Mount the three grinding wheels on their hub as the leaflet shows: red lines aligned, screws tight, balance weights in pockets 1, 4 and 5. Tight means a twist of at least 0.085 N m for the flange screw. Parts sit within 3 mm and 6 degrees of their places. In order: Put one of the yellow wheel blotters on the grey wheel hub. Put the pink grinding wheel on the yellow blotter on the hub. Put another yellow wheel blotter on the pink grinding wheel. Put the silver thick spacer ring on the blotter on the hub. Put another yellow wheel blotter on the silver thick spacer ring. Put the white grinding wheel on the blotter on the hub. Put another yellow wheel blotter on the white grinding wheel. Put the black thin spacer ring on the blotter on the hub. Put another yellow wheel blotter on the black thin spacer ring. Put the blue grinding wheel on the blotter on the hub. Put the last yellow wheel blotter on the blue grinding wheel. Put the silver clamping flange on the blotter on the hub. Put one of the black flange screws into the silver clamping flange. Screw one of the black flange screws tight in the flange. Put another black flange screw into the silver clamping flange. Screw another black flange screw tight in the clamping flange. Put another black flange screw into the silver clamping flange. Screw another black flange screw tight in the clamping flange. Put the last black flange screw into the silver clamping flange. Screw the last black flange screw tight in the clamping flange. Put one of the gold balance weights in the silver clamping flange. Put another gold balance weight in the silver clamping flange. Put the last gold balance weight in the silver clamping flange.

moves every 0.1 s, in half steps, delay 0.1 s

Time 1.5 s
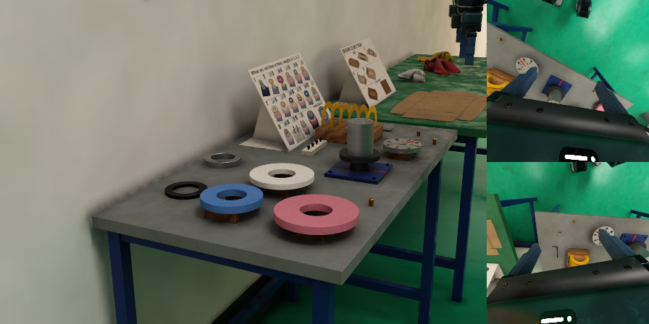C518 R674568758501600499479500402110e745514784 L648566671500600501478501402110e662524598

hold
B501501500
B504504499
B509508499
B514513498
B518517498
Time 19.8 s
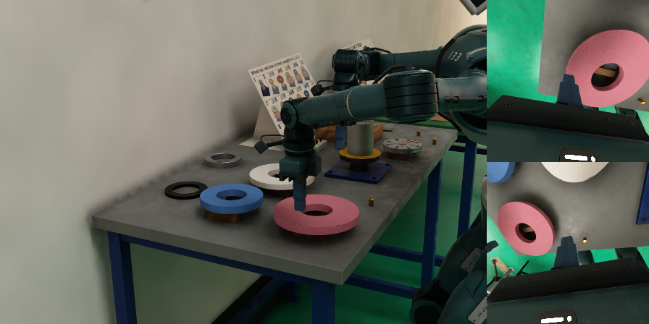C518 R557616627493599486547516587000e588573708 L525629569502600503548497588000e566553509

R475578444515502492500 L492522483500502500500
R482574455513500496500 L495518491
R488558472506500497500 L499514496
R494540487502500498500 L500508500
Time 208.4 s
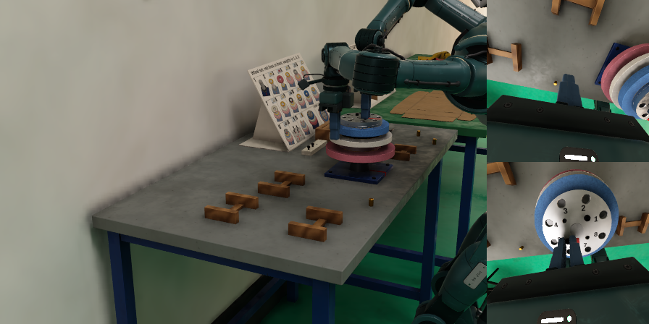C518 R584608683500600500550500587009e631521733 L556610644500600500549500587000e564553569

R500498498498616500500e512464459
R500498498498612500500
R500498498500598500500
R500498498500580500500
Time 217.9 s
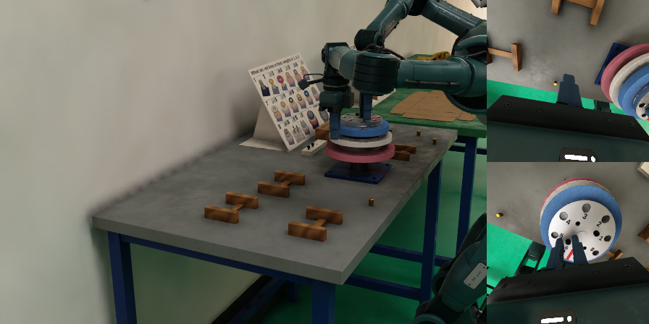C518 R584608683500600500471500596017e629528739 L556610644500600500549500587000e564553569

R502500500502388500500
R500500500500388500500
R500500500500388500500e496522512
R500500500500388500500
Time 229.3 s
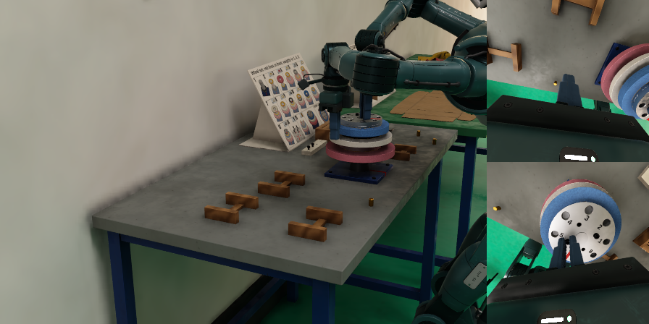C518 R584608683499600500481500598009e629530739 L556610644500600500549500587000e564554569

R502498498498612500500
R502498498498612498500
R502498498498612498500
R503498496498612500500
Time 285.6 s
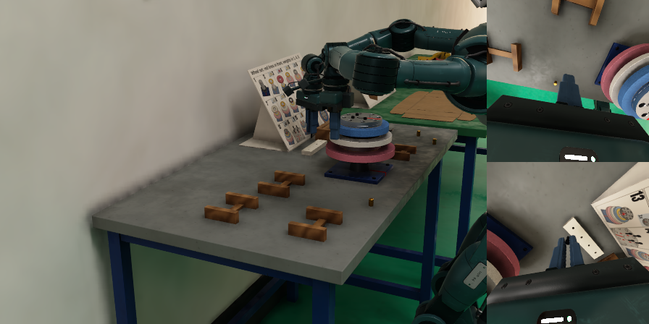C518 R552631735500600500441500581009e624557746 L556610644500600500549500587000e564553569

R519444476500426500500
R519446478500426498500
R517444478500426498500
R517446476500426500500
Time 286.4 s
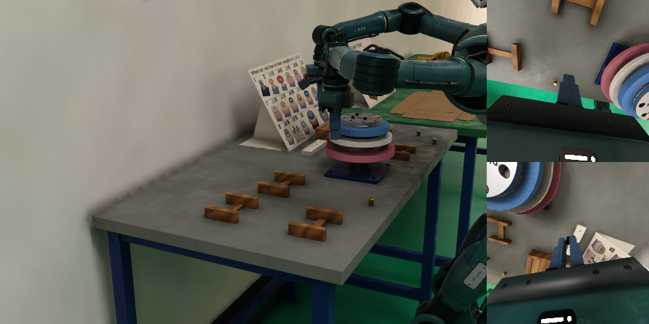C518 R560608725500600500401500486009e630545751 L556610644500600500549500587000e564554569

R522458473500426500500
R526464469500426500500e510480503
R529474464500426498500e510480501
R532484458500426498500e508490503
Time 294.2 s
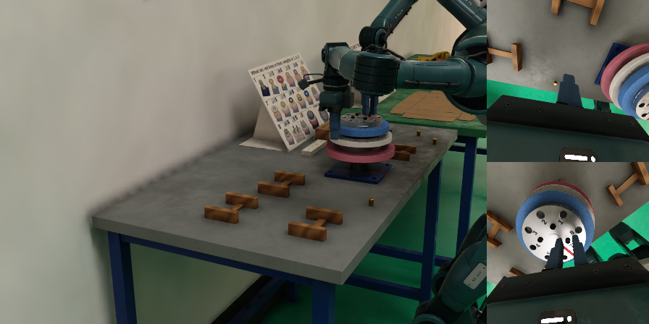C518 R589607691500600500582500558018e638513733 L556610644500600500549500587000e564554569

R500502500502390500500
R500500500500390500500
R500500500500390500500
R500500500500390500500
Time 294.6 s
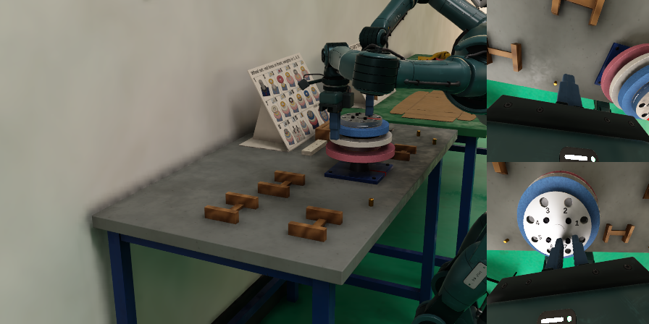C518 R588607691500600500516500599018e636520740 L556610644500600500549500587000e564553569

R500500500502390500500e493528519
R500500500502390500500
R500500500502390500500
R500500500500390500500
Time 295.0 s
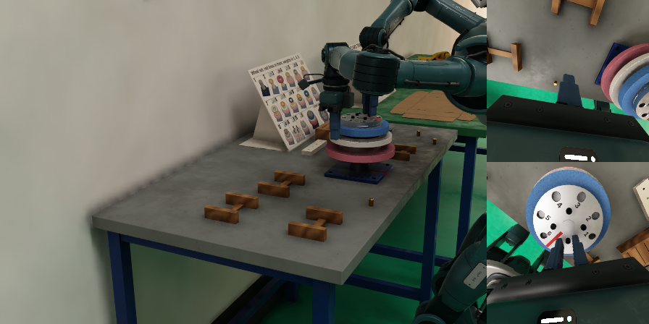C518 R589607691500600500440500580018e634526745 L556610644500600500549500587000e564553569

R500500502500390500500e496524514
R500502500500390500500
R500500500502390500500
R500500500502390500500
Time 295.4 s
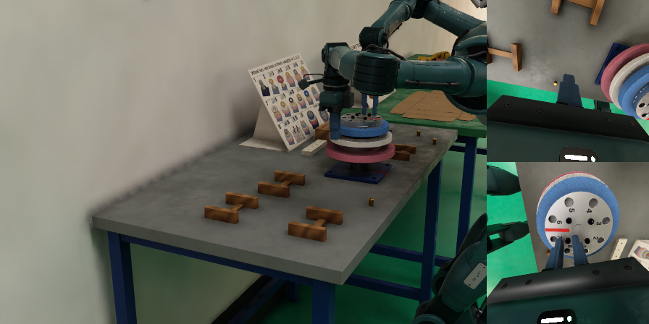C518 R589607691500600500401500513018e633532748 L556610644500600500549500587000e564554569

R500500500502390500500e495524509
R500502500500388500500
R500500500500390500500e497518508
R502502500502390498500
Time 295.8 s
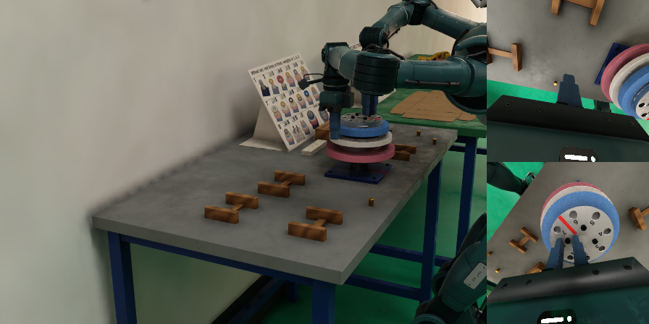C518 R588607691500600500421500438018e632537751 L556610644500600500549500587000e564553569

R500500500502390500500
R500500500500390500500
R500500500500392500500e499516506
R500500500502410500500
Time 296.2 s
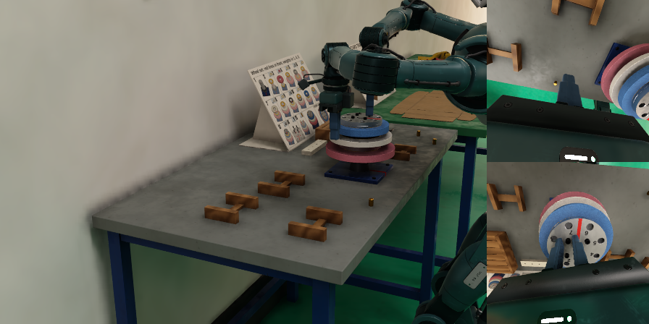C518 R589607691500600500489500401018e632542752 L556610644500600500549500587000e564553569

R500500500502436500500
R500500500500466500500
hold
R500500500500498500500
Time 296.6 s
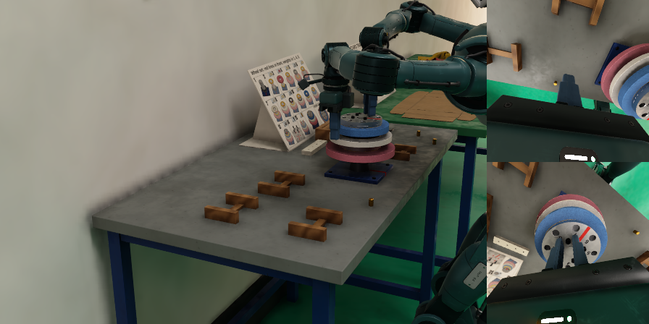C518 R589607691500600500528500404018e631544753 L556610644500600500549500587000e564553569

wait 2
R500502500
R500504500
R500504498
hold
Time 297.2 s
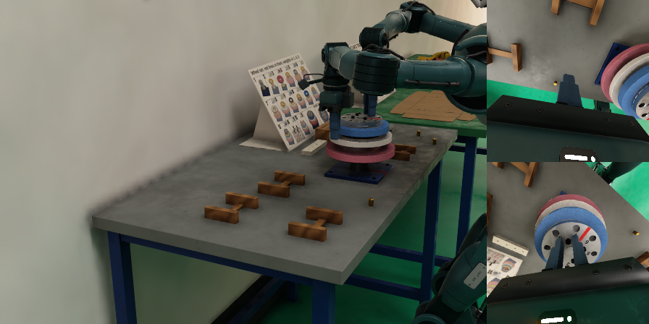C518 R589608691500600500529500404018e631544753 L556610644500600500549500587000e564553569

hold
R500500500500500500482
hold
hold
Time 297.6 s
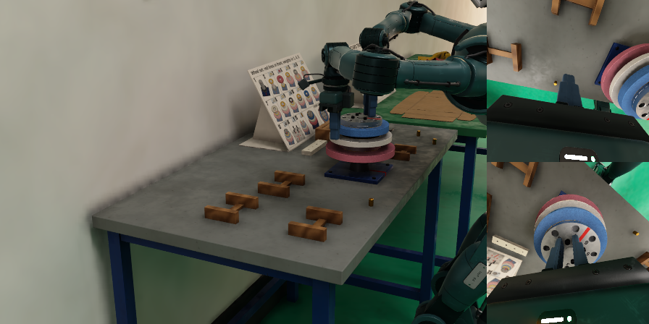C518 R589608691500600500529500404014e631544753 L556610644500600500549500587000e564553569

R500500500
R500500500500504500500
R500500500500522500500
R500500500500546500500
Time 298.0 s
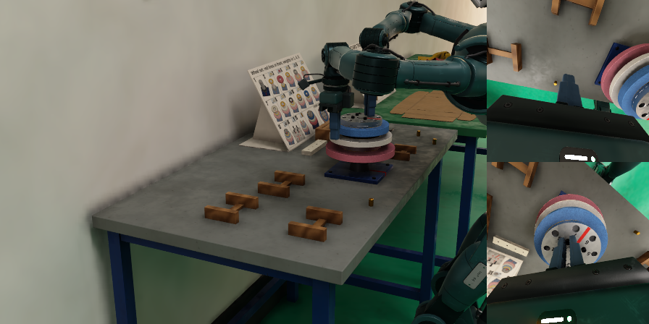C518 R589608691500600500526500403009e631544753 L556610644500600500549500587000e564553569

R500500500498576500500
R500500500498598500500e503480494
R500500500498608500500
R500500500500610500500
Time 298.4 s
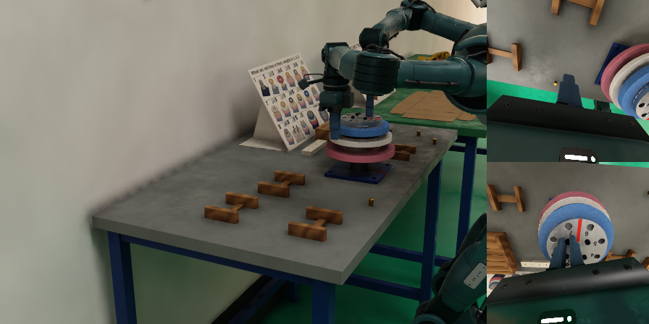C518 R589608691500600500469500405009e631542752 L556610644500600500549500587000e564553569

R500500500500610500500
R500500500500610500500e503476490
R500500500498610500500
R500500500498612500500
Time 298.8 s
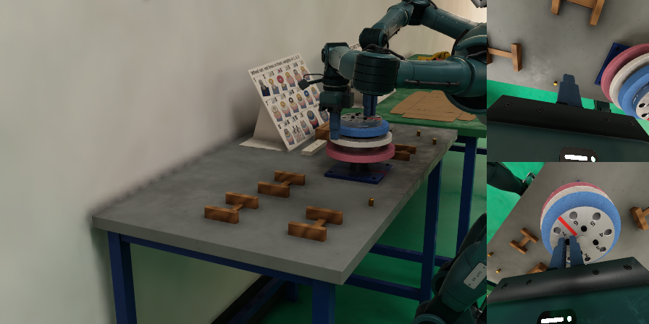C518 R589608691500600500410500456009e632538751 L556610644500600500549500587000e564553569

R500500500498610500500e504474488
R500500500500610500500
R500498500500610500500
R500498500500610500500
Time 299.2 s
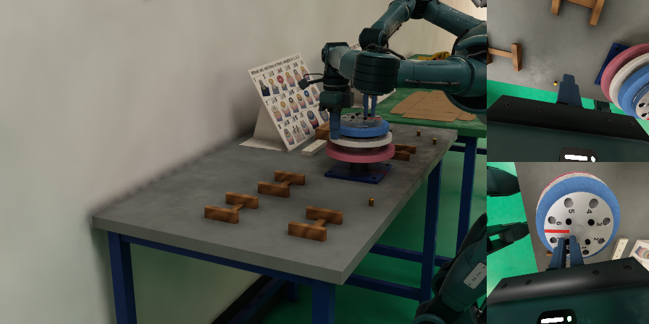C518 R588608691500600500406500533009e633532748 L556610644500600500549500587000e564553569

R500498500500610500500e506470483
R500498500500612500500
R500498498500610500500
R500498498498610500500e507468477
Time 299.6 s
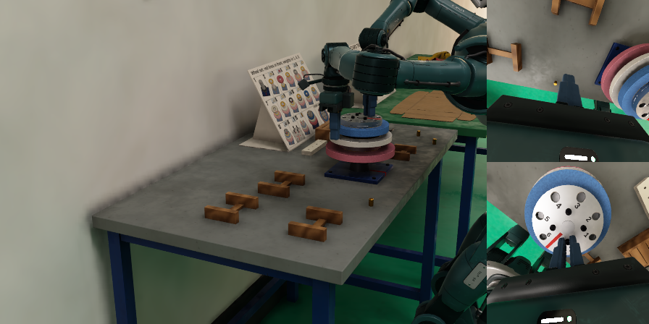C518 R588608691500600500459500591009e634527745 L556610644500600500549500587000e564554569

R500498498498610500500
R500498498500610500500
R500498498500610500500
R500498498498610500500
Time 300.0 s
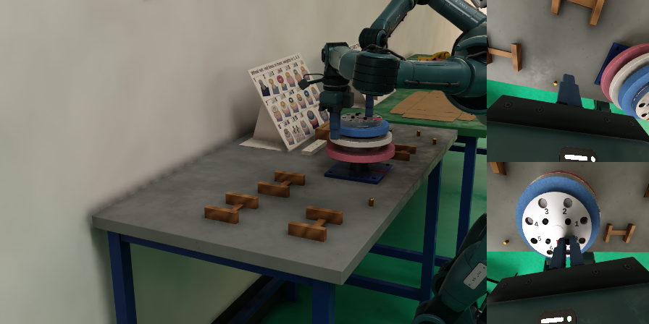C518 R588608691500600500536500593009e635520740 L556610644500600500549500587000e564554569

R500498498498610500500
R501498496500610500500e510464459
R501498496500610500500
R501498496498606500500
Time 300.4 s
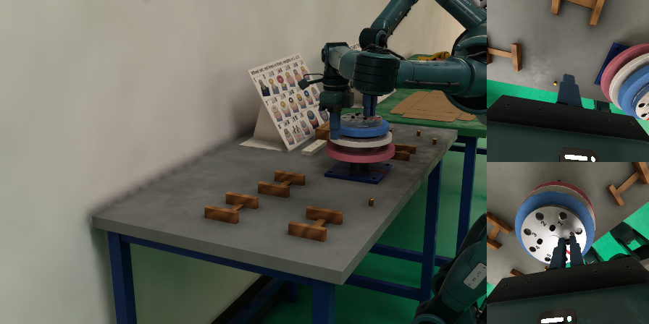C518 R588608691500600500592500539009e637514734 L556610644500600500549500587000e564554569

R501498496498588500500
R501498496498564500500
R499498496500534500500
R499498496500512500500
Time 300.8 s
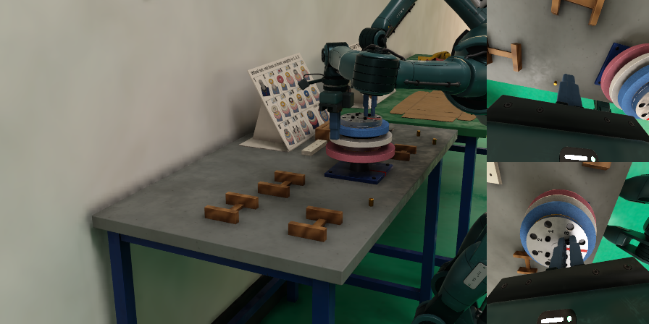C518 R589608691500600500599500483009e639509726 L556610644500600500549500587000e564554569

hold
hold
R500500500500500500500
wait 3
R500498498498476500510
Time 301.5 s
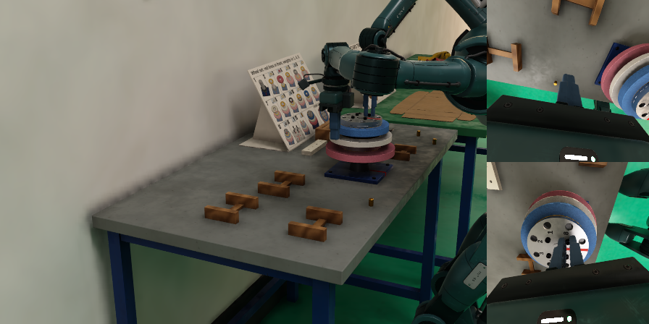C518 R589608691500600501598500480009e639508725 L556610644500600500549500587000e564554569

R499498496498450500508
R501498496500422500500
R500500500502402500500
R500500502502390500500
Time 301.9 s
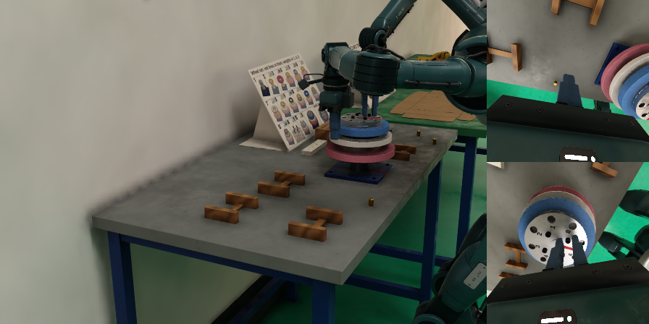C518 R588608691500600500599500512017e638511729 L556610644500600500549500587000e564554569

R500500502500390500500
R500500500500390500500
R500500500500390500500
R500500500500390500500
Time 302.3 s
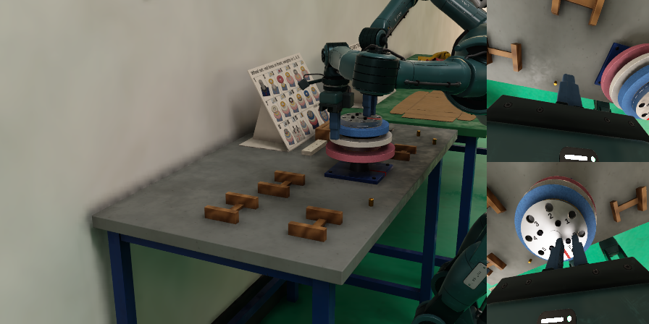C518 R589608691500600500561500579017e636518738 L556610644500600500549500587000e564554569

R500500500500388500500e495528524
R500500500502388502500
R500500500502390502500
R500502500500390500500
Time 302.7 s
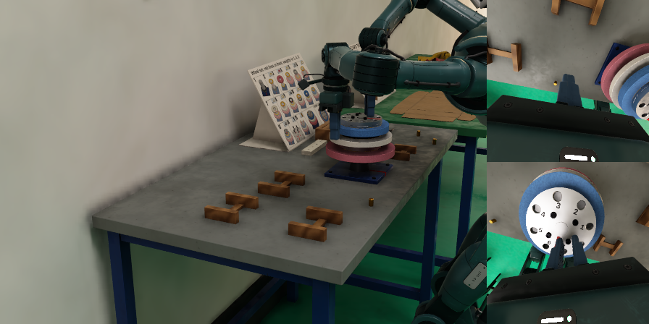C518 R588608691500600500485500599017e635524743 L556610644500600500549500587000e564554569

R500502500500390498500
R500500500500390500500e494526515
R500500500502390500500
R500500500502388500500
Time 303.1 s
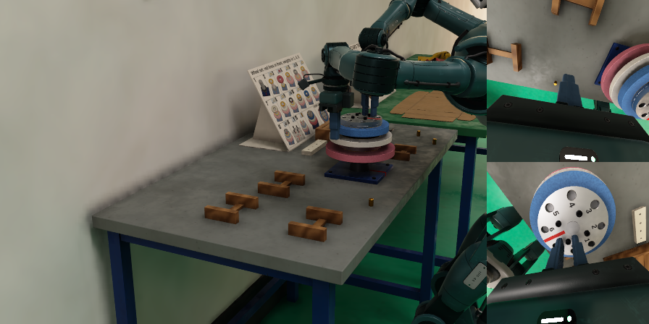C518 R588608691500600500419500559017e633531747 L556610644500600500549500587000e564554569

R500500500500388500500
R500500500500390500500e498522512
R500502500500390500500
R500500500502388500500
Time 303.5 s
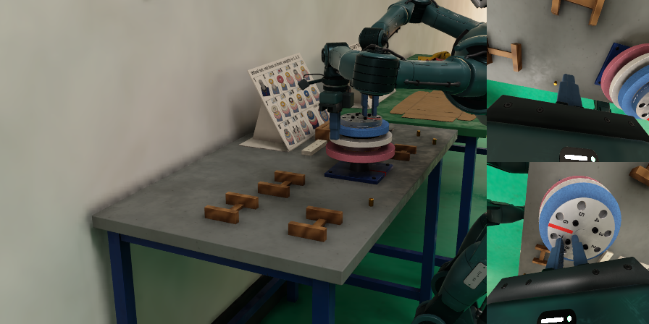C518 R588608691500600500402500482017e632536750 L556610644500600500549500587000e564554569

R500500500502388500500
R500500500500390500500e497516506
R500500500500390500500
R500500500500390500500
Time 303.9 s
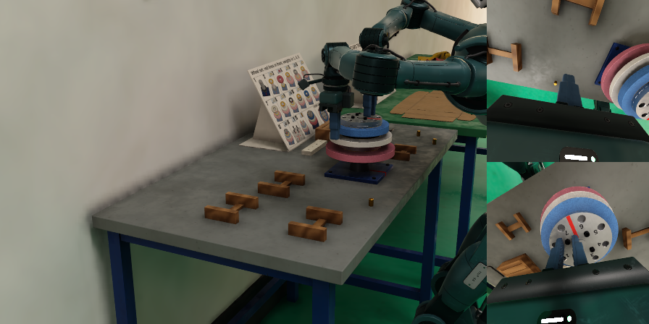C518 R588608691500600500445500417017e632541752 L556610644500600500549500587000e564554569

R500502500502394500500
R500500502502410500500
R500500500502434500500
R500500500500464500500
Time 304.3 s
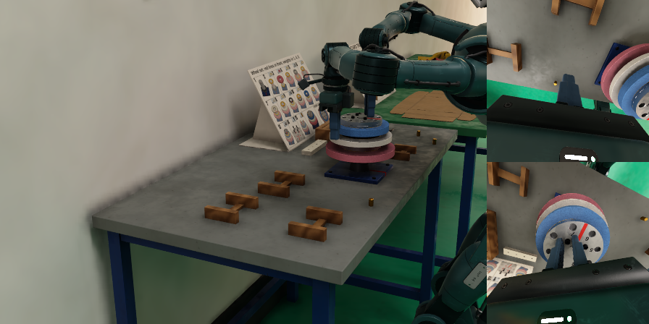C518 R588608691500600500515500401017e631545753 L556610644500600500549500587000e564553569

hold
hold
hold
R500500500500500500483
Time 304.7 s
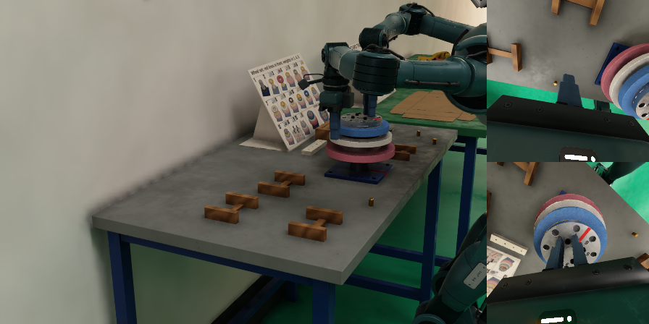C518 R588608691500600500531500405017e631546753 L556610644500600500549500587000e564553569

hold
hold
hold
R500500500500512500500e501490496
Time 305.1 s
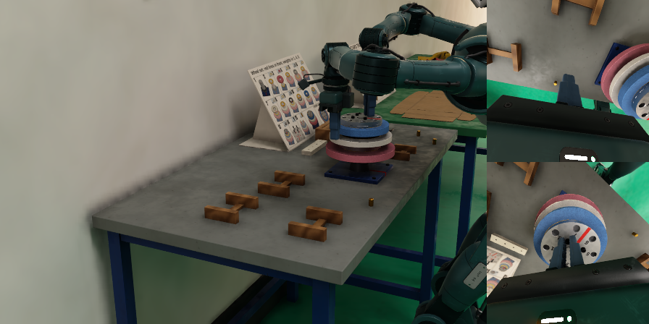C518 R588608691500600500531500405009e631546753 L556610644500600500549500587000e564553569

R500500500500534500500
R500500500500562500500
R500500500500588500500
R500500500500604500500
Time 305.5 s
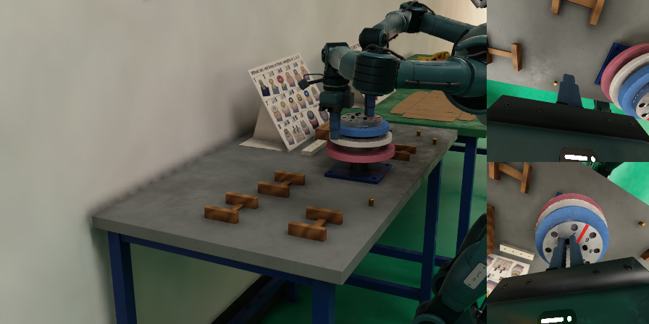C518 R588608691500600500508500400009e631544753 L556610644500600500549500587000e564554569

R500500500498610500500e503478492
R500500500498610500500
R500500498498610500500
R500500498500612500500
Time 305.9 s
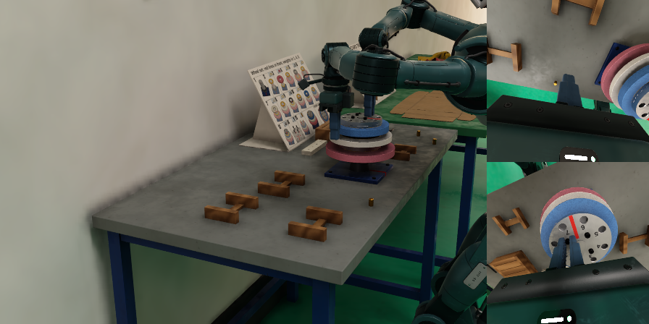C518 R588608691500600500436500423009e632540751 L556610644500600500549500587000e564554569

R500500498500610500500e503474490
R500500498498610500500
R500498498498610500500
R500498498498612500500
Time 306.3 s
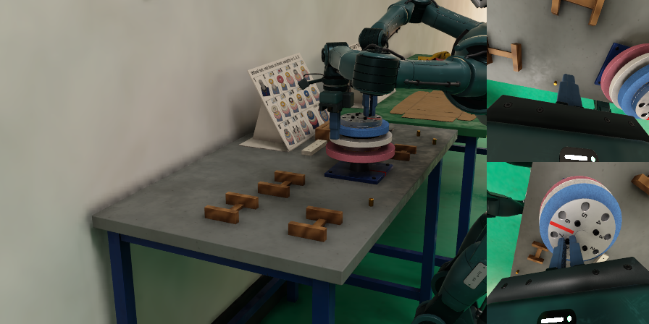C518 R588608691500600500400500492009e632535750 L556610644500600500549500587000e564553569

R500498498500612500500e506470485
R500498498500610500500
R500498498500610500500
R500498498500610502500
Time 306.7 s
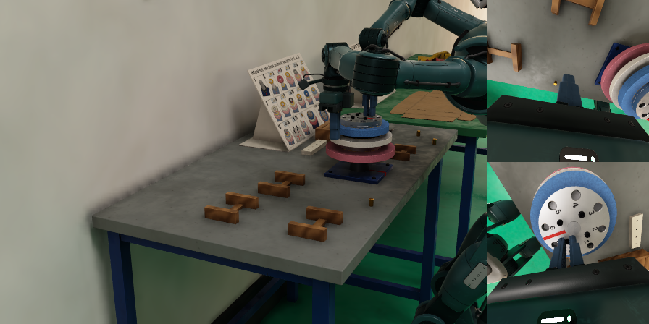C518 R589608691501600500425500566009e633530747 L556610644500600500549500587000e564554569

R500498498500612502500e507468481
R500498498498612500500
R498498498498610500500
R498498498498610500500e508466471
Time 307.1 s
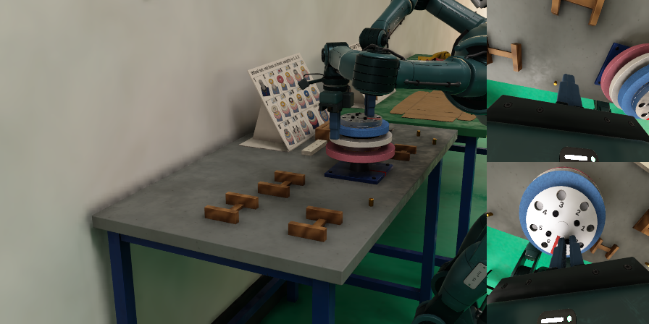C518 R589608691500600500496500600009e635524743 L556610644500600500549500587000e564554569

R498498498500610500500
R500498498500612500500
R500498498500610500500
R500498498498610500500
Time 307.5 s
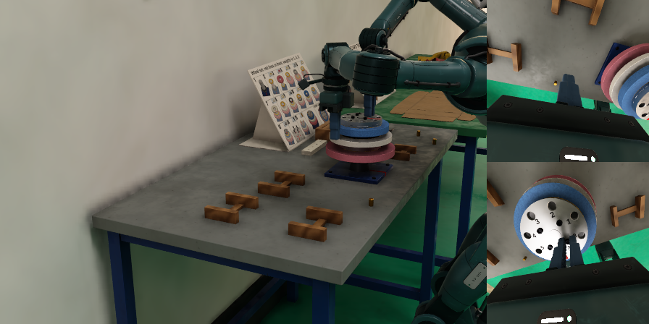C518 R589608691500600500569500572009e636517737 L556610644500600500549500587000e564554569

R500498498498610500500
R500498498500598500500
R500498498500578500500
R500496498500550500500
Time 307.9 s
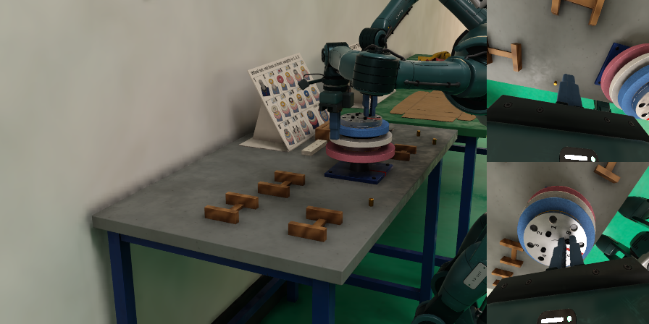C518 R589608691500600500600500504009e638511730 L556610644500600500549500587000e564554569

R500496498500522500500
hold
hold
R500496498500476500510
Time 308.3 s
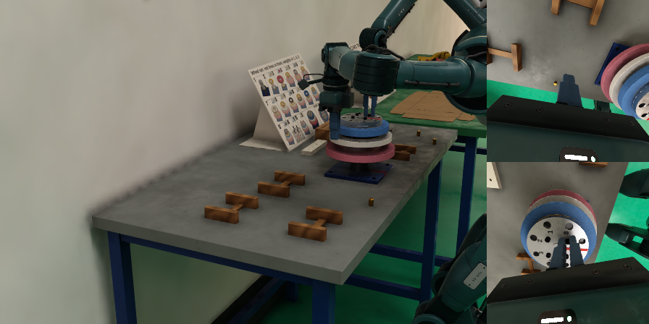C518 R589608691500600500598500481009e639509727 L556610644500600500549500587000e564554569

R500498498500450500509
R500498498500422500500
R500500500500400500500
R500500502500390500500
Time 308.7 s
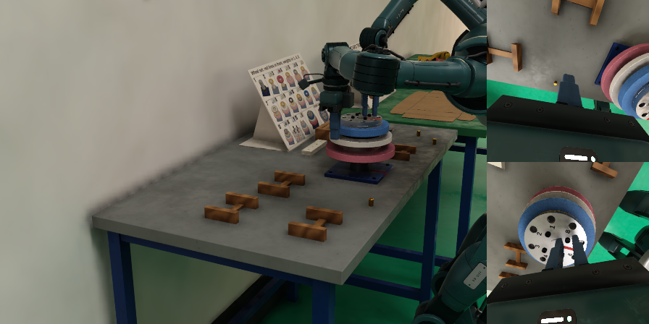C518 R589608690500600500599500512018e638512731 L556610644500600500549500587000e564554569

R500502502502390500500
R500502502502388500500e492528529
R500500500502388500500
R500500500500390500500
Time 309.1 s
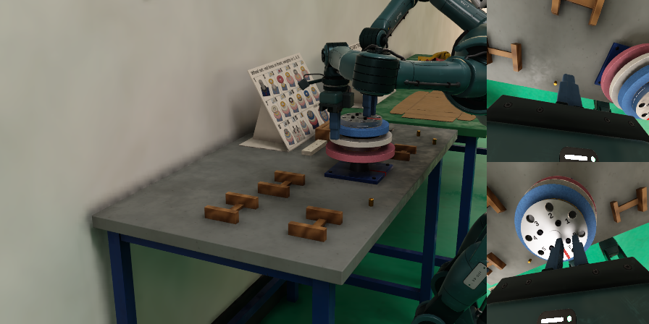C518 R588608691500600500560500580018e636518739 L556610644500600500549500587000e564554569

R500500500500390500500
R500500502502388500500
R500500500502390500500
R500500500500390500500e496526518
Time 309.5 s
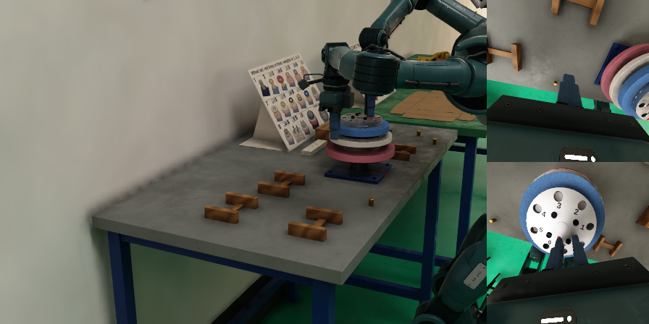C518 R588608691500600500484500599018e634525744 L556610644500600500549500587000e564554569

R500500500500388500500
R500500500500388500500
R500502500502388500500
R500502500502390500500e496522512
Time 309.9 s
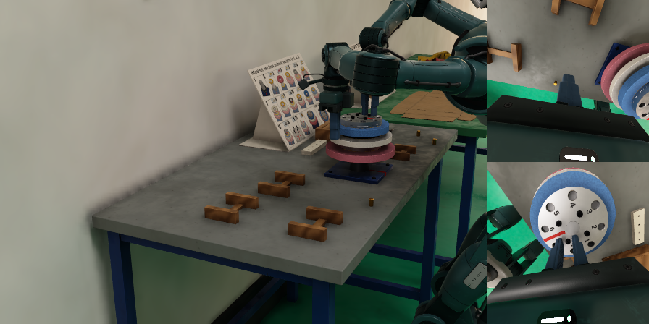C518 R588608691500600500417500557018e633531748 L556610644500600500549500587000e564554569

R502500500500390500500
R500500500500388500500
R500500500500388500500
R500500500502388500500e495518505
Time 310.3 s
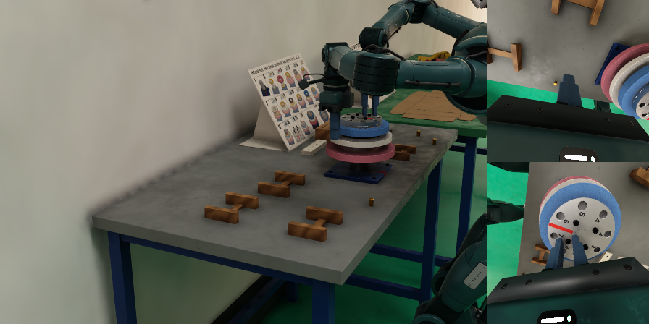C518 R589608691500600500402500480018e632537750 L556610644500600500549500587000e564554569

R500500500502388500500
R500500500502388500500
R500502502500390500500
R500500500500390500500e497516504
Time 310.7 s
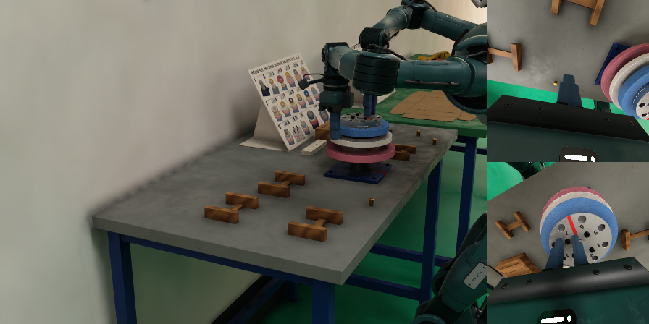C518 R588608691500600500447500415018e631541752 L556610644500600500549500587000e564553569

R500500500502392500500
R500500498502410500500
R500502500500434500500
R500500500500466500500
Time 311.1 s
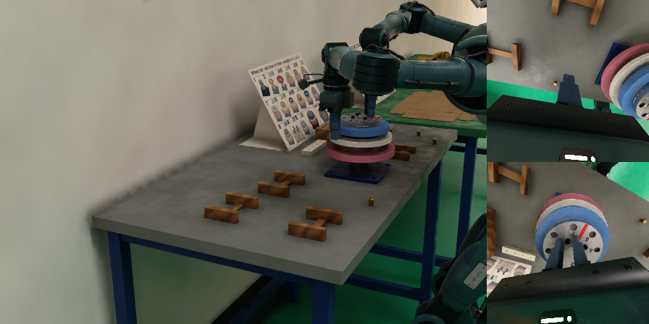C518 R588608691500600500518500402018e631545753 L556610644500600500549500587000e564554569

R500500500500488500500
hold
R500500500
R500500500500500500483
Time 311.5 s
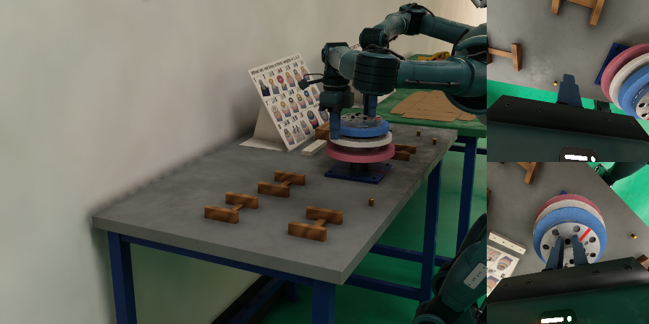C518 R588608691500600500533500406018e631546753 L556610644500600500549500587000e564553569

hold
hold
hold
R500500500500504500500
